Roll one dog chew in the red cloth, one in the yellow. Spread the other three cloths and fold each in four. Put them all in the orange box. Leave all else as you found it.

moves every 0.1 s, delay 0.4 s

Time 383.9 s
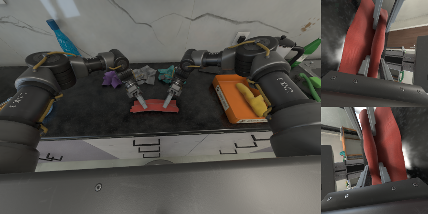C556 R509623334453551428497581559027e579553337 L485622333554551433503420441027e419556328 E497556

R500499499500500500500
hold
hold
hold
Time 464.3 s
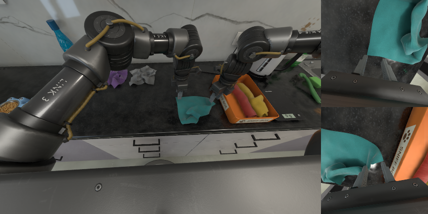C556 R578617343501600500588499547038e626526315 L530617351505600500505500400040e474534322 E497556

L502515500
L503512501501500501500e507521499
L501509500500500501500e505531500
L497508498499500502500e503530501
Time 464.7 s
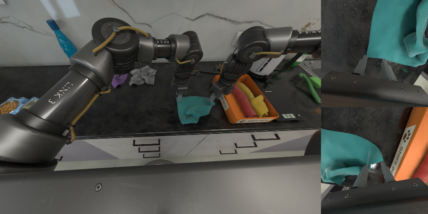C556 R578617343501600500588499547038e626526315 L530623351503600500505500400040e477538322 E497556

Re499498500 L496507498e501517500
L498504499e501505500
Le501500500
hold
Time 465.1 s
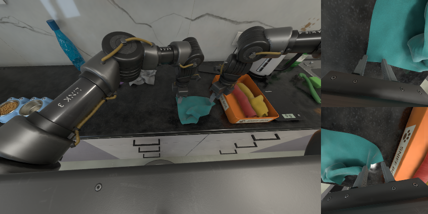C556 R578617343501600500588499547038e626526315 L531627351501600500505500400040e479547322 E497556

L500500500500500500497
hold
L499500500500500500496
L499500500500500500508
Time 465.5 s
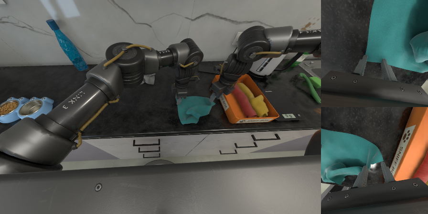C556 R578617343501600500588499547038e626526315 L530629351500600500505500400040e479549322 E497556

hold
L500500500
hold
hold
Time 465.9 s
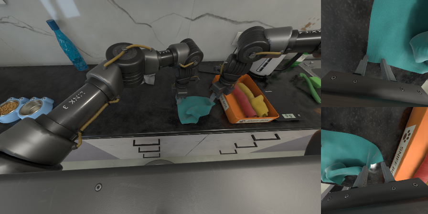C556 R578617343501600500588499547038e626526315 L530629351500600500505500400036e479549322 E497556

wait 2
L499501499
L499503499
L499504500
L500505500
hold
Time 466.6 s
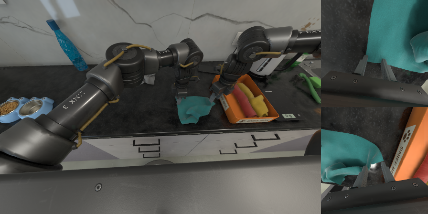C556 R578617343501600500588499547038e626526315 L530629351500600500505500400038e479549322 E497556

L500504500500500500496
hold
hold
hold
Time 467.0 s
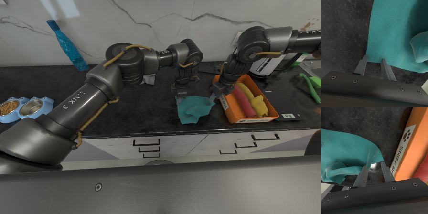C556 R578617343501600500588499547038e626526315 L530629351500600500505500400038e479549322 E497556

L499504500500500501495
hold
L499504500500500500495
hold
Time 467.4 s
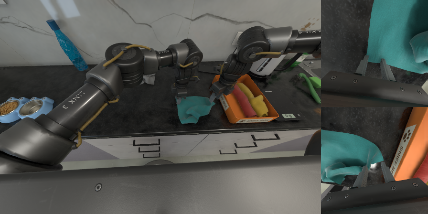C556 R578617343501600500588499547038e626526315 L530629351501600500505500400034e479549322 E497556

L500504500500500500496
hold
L500504500500501501495
hold
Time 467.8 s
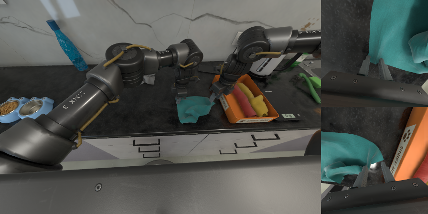C556 R578617343501600500588499547038e626526315 L530629351500600500505500400025e478549322 E497556

L499504500500500500495
hold
L499504501500500500494
L500504501500500500494
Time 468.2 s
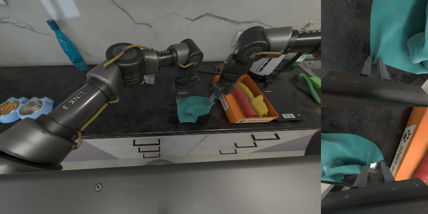C556 R578617343501600500588499547038e626526315 L530629351500600500504500400016e479549322 E497556

L500504501
hold
hold
hold
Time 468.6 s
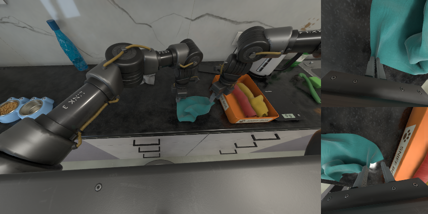C556 R578617343501600500588499547038e626526315 L530629351500600500505500400003e479549322 E497556

hold
hold
hold
hold
hold
hold
L500505501
hold
L500504501
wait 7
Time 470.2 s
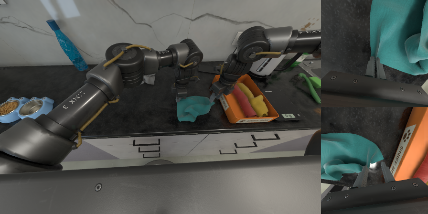C556 R578617343501600500588499547038e626526315 L530629351500600500505500400003e479549322 E497556

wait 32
R498500501500499501500 L498502502
R497499502500497501500 L497499503
R496498503500495501500 L495496504500500501500e499494501
R495497503500494500500 L494493503e497489502
R493497502500494500500 L492492503e494487502
R492498502500493500500 L491494503e490490505
R490499503500492500500 L487496505e486491506
R487500505500490500500 L483498506e482490507
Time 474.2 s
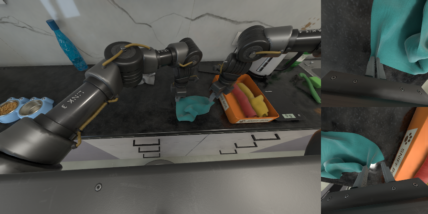C556 R577616344500600500586500552038e626525315 L528628351499600500505500400003e478547322 E497556

R482501505500488500500 L476499506e476487508
R478500506500486500500 L470498506e472482508
R474500507500485500500 L464498507e467480508
R471500508500484500500 L460499507e463484508
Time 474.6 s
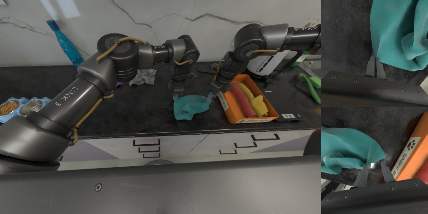C556 R573616345500600500579500561038e622525317 L524626353499600500505500400003e473543324 E497556

R470499509500483500500 L458499508
R469499509500482500500 L456500507
R469500508500483500500 L456499507
R469500508501484500500 L457499507
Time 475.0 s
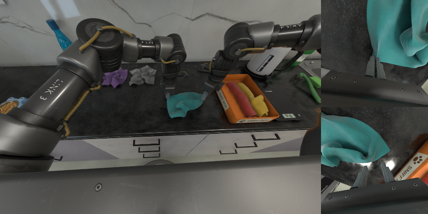C556 R563616348500600500566500575038e614524322 L511625356499600500505500400003e461536327 E497556

R471500508501485500500 L460499507
R475499507500486500500 L464499506
R479500506500488500500e479496506 L470499505
R484500504500491500500 L476499504
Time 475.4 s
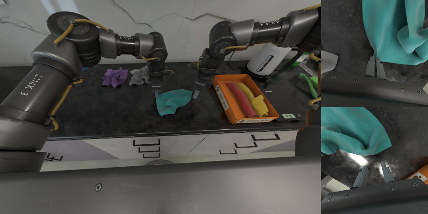C556 R551616351500600500547500588038e603523328 L494625359500600500505500400003e445535329 E497556

R491500502500495500500 L487500502
R496499501 L495500500
hold
R501500500
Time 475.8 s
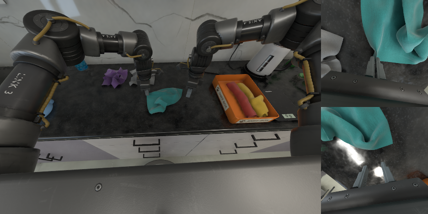C556 R543616354500600500531500595038e594522330 L482625361500600500505500400003e434534329 E497556

hold
hold
R496501505501499500500
R492502512501498500500
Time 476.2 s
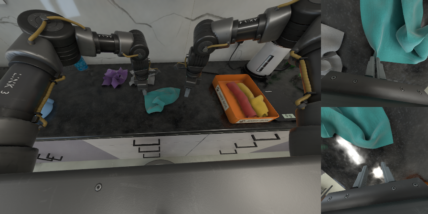C556 R542616354500600500530500595038e593522331 L480625361499600500505500400003e433534329 E497556

R488503517500497500500
R486503520500496500500
R486504520500496500500
R487504519500497500500
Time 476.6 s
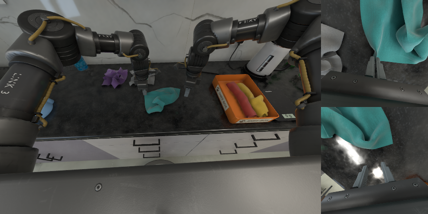C556 R540616356500600500529500596038e591523331 L480625361499600500505500400003e433534329 E497556

R489505516500498500500
R492505512501498500500
R495508509
R497510506
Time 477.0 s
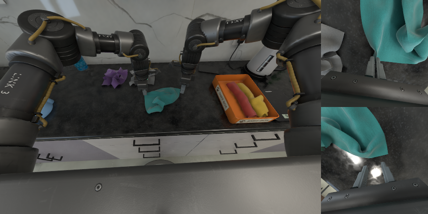C556 R535617364500600500524500597038e584525333 L480625361499600500505500400003e433534329 E497556

R498512504
R498513503
R499513502
R499511501
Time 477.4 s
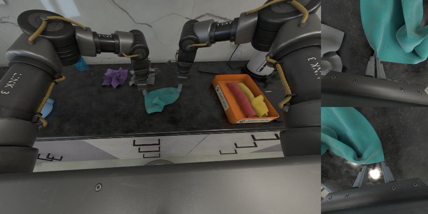C556 R533620368500600500522500598038e579527335 L480625361499600500505500400003e433534329 E497556

R500506501
hold
hold
hold
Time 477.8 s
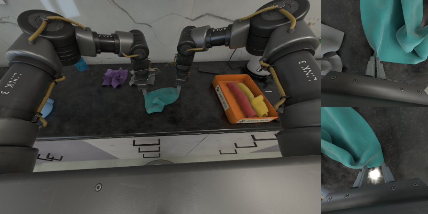C556 R532625369500600500522500597038e578531335 L480625361499600500505500400003e433534329 E497556

R500503500
R499505501
R499507501499500500500
R499507501
hold
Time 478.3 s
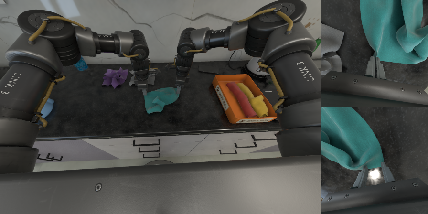C556 R532626369500600501522499597038e578531336 L480625361499600500505500400003e433534329 E497556

hold
hold
R500500500
R500502500
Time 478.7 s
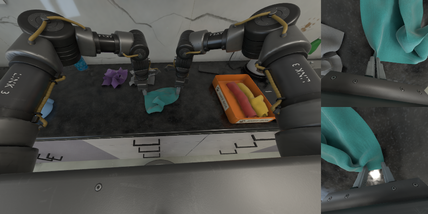C556 R532629369500600500522500597038e577533336 L480625361499600500505500400003e433534329 E497556

R500503500
R500504500
R500505500
hold
R500504500500500500496
hold
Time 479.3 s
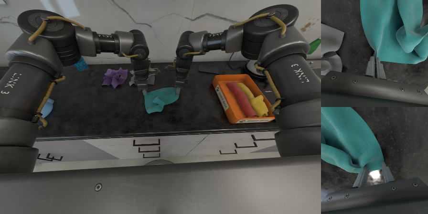C556 R532629369500600500522500597038e577534336 L480625361499600500505500400003e433534329 E497556

L500500501
hold
R501505500500500500496
hold
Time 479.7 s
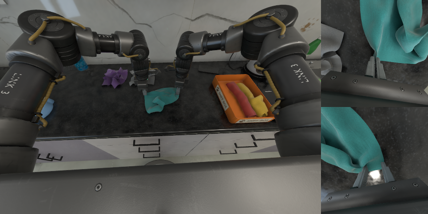C556 R532629370500600500522500597034e577534336 L480625361499600500505500400003e433534330 E497556

R501504500500500499495
hold
R500504500499500500495
hold
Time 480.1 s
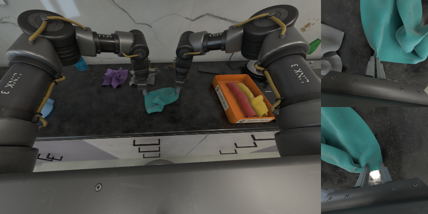C556 R532629370500600500522500597030e577534336 L480625361499600500505500400003e433534330 E497556

R501505500500500500495
hold
R501504500500500500495
hold
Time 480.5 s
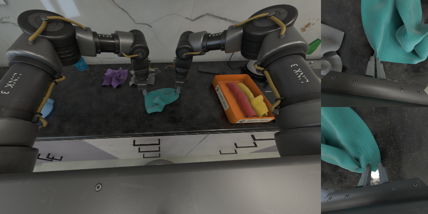C556 R532629370500600500522500597021e577534336 L480625361499600500505500400003e433534329 E497556

R501504500500500500494
R501505500500500499494
hold
R500504500
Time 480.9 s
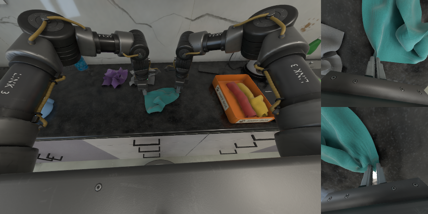C556 R532629370500600500522500597012e577534336 L480625361499600500505500400003e433534330 E497556

hold
hold
hold
hold
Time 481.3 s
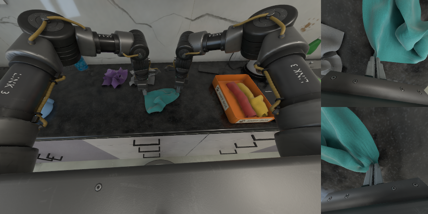C556 R532629370500600500522499597003e577534337 L480625361499600500505500400003e433534330 E497556

hold
R501505500
hold
hold
R500504500
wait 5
R501505500
hold
hold
R500504500
hold
hold
hold
hold
R501505500
hold
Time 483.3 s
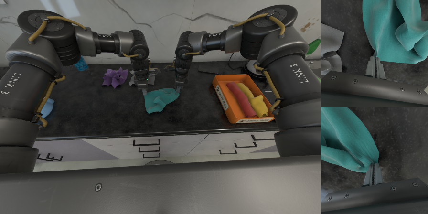C556 R532629370500600500522500597003e577534337 L480625361499600500505500400003e433534330 E497556

hold
R500504500
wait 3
R500505500
hold
hold
R501504500
hold
hold
R500505500
hold
hold
R500504500
hold
hold
R501505499
hold
R500504500
hold
hold
R501505499
hold
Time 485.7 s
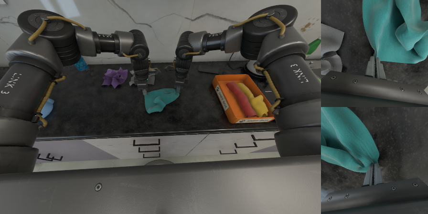C556 R532629370500600501522499597003e577534336 L480625361499600500505500400003e433534329 E497556

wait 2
R501499498499497500500 L500497502
R501494497499493500500 L499493503
R501487496499489500500 L498489503e500489498
R501483495500487500500 L498488502
R501480494500487501500 L498486503
R501479495500488501495 L498486504500500499500
R502479497499491500500 L498485505
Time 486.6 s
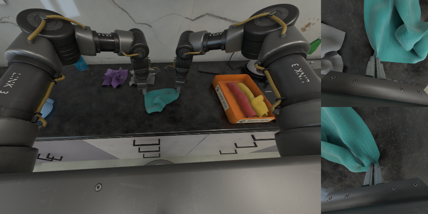C556 R532628369500600500517500599002e577532335 L480623361499600500505500400003e433532329 E497556

R501479498500494500500 L498484504e501485497
R500477498500496500500 L498482503e503479495
R501475500 L498480502
R501474501 L498477503501500500500
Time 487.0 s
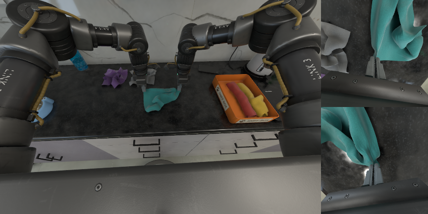C556 R533620367499600500500500600002e579525334 L479618363500600500505500400003e433528328 E497556

R501473503501501500500 L497474503
R500473503502500500500 L497473504502500500500
R501471504502500500500 L497471503502500500500
R501471504502500500500e498479492 L497470503503500501500e501475490
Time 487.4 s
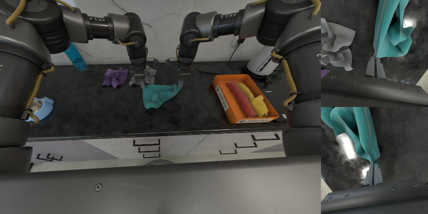C556 R533611367500600500495500600002e580519332 L479611364500600500505500400003e433521326 E497556

R501471504503500500500 L497469503e503471488
R501471505503500499500 L498469503503500501500e503473488
R501471505503500499500 L498470504503500500500e501479490
R501472506503500500500 L497471505503500500500
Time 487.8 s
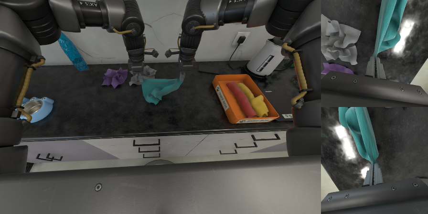C556 R533600368499600502495498600002e581512330 L478600366500600503505503400003e433514323 E497556

R501473506503500500500e498481490 L497472506503499500500
R502474507503500500500e495478488 L497473507503499501500
R502473509504500499500 L498473508504500501500
R501473511505500500500 L497473510504500501500
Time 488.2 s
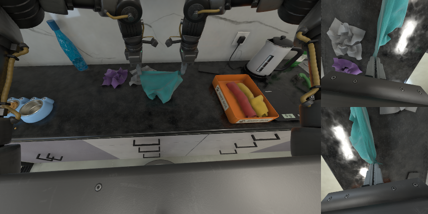C556 R533589370499600506495494600002e580505326 L477588367500600507505507400003e433504319 E497556

R501473513505500500500 L497473512505500501500
R501475514506500500500 L497475514505500501500
R502477514506500499500 L498477514505500501500
R502480512505501499500 L497480512505499501500
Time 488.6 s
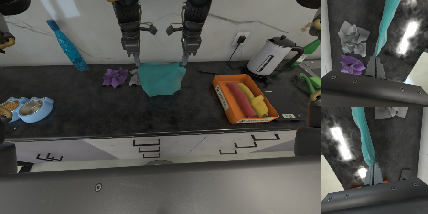C556 R533578373499599510495490599002e578498322 L477577370500599511505511401003e435499316 E497556

R502483510504501499500 L497483510504499501500
R502491506 L497491506
R502497503 L498496503501500500500
hold
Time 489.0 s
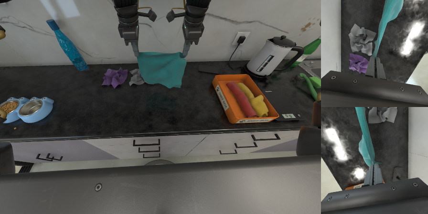C556 R533568378498598517495483598002e576494320 L476567375500598518505518402003e438495314 E497556

hold
hold
hold
hold
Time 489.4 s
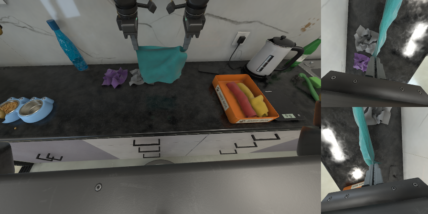C556 R533565380498598520496480598002e575493319 L476564377500598520505520402003e438494313 E497556

hold
hold
hold
hold
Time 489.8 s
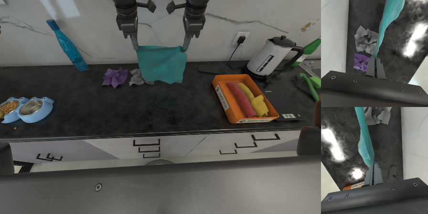C556 R533565380499598520496480598002e575493319 L476564377500598520505520402003e438494313 E497556

hold
hold
hold
hold
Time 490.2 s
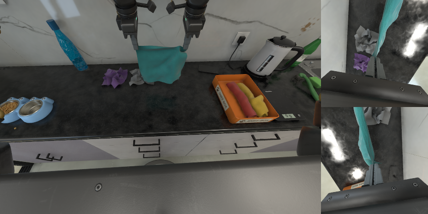C556 R533565380499598520496480598002e575493319 L476564377500598520505520402003e438494313 E497556

hold
hold
hold
hold
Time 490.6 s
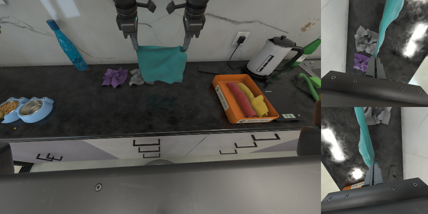C556 R533565380499598520496480598002e575493319 L476564377500598520505520402003e438494313 E497556

hold
hold
hold
hold
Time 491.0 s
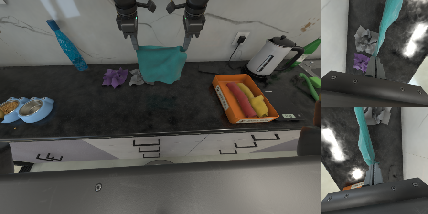C556 R533565380499598520496480598002e575493319 L476564377500598520505520402003e438494313 E497556

hold
hold
hold
hold
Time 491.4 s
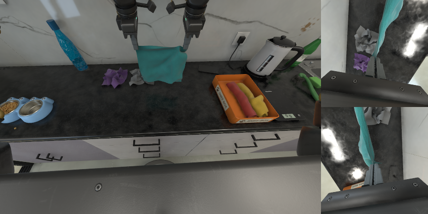C556 R533565380499598520496480598002e575493319 L476564377500598520505520402003e438494313 E497556

hold
hold
hold
hold
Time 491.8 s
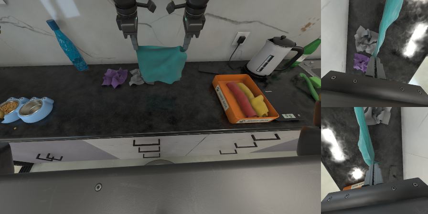C556 R533565380499598520496480598002e575493319 L476564377500598520505520402003e438494313 E497556

hold
hold
hold
hold
